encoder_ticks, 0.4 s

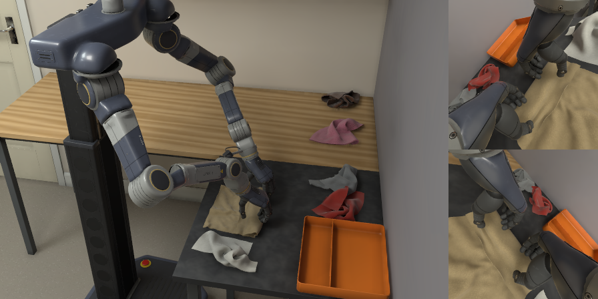R joints 31 47 -105 77 30 -44 44, 460 -19 38, -13 -1 -99, 87 47 -12, 40, tips 15 19 124, 21 74 125, 4 74 125, -13 75 122, -28 77 109. L joints 46 48 -114 85 25 -45 51, 446 89 39, -13 -1 -99, -94 33 12, 40, tips 15 -20 124, 21 -74 125, 4 -75 125, -12 -75 122, -28 -77 109. Torso joints 705. Base. Camera 761 -1295 1129, -25 81 -54, 96 29 -1
2397,2586,850,2927,2388,1545,2543,40,15,19,124,21,74,125,4,74,125,-13,75,122,-28,77,109,2576,2598,749,3021,2328,1535,2627,40,15,-20,124,21,-74,125,4,-75,125,-12,-75,122,-28,-77,109,705,0,0,2048

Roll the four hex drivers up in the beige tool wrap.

2395,2582,850,2919,2386,1551,2542,41,15,19,124,21,74,125,4,74,125,-13,75,122,-28,76,109,2574,2594,749,3012,2324,1542,2626,39,15,-20,124,21,-74,125,4,-74,125,-12,-75,122,-28,-76,109,705,0,0,2048
